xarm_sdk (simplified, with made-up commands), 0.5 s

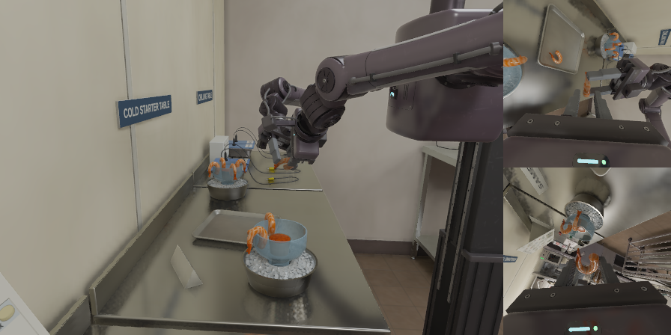R 415 38 240, -16 82 -55, -81 -43 -40, 45. L 400 81 264, 18 -76 -62, 2 -63 78, 26. Base. Camera 453 862 435, 6 -97 -25, -100 -6 2
right.set_servo_cartesian([415.1, 38.3, 239.7, -144.5, 47.1, -34.5])
right.set_gripper_position(345)
left.set_servo_cartesian([399.9, 80.5, 264.5, 128.8, -5.7, 9.1])
left.set_gripper_position(200)
base.move(0.0, 0.0, 0.0)

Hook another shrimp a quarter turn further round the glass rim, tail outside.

right.set_servo_cartesian([414.8, 38.3, 239.9, -144.5, 47.1, -34.5])
right.set_gripper_position(334)
left.set_servo_cartesian([403.7, 66.5, 252.6, 128.8, -5.6, 9.2])
